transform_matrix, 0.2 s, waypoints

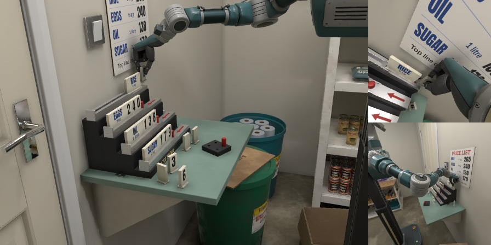R 656 -211 1027, 15 0 -99, 99 -6 15, 0, tips 15 36 124, 17 55 126, 7 45 62, -10 42 56, -22 42 51. Base. Camera 128 951 1331, 29 -88 -37, -95 -30 -4
matrix: 0.058 0.987 0.149 0.656 0.998 -0.058 -0.002 -0.211 0.007 0.149 -0.989 1.027; gripper: 0.000; thumb: 0.015 0.036 0.124; index: 0.017 0.055 0.126; middle: 0.007 0.045 0.062; ring: -0.010 0.042 0.056; little: -0.022 0.042 0.051
base: 0.000 0.000 0.000

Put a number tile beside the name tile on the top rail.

matrix: 0.080 0.989 0.124 0.656 0.997 -0.082 0.007 -0.209 0.017 0.123 -0.992 1.021; thumb: 0.017 0.047 0.120; index: 0.018 0.043 0.121; ring: -0.009 0.041 0.057; little: -0.021 0.041 0.052
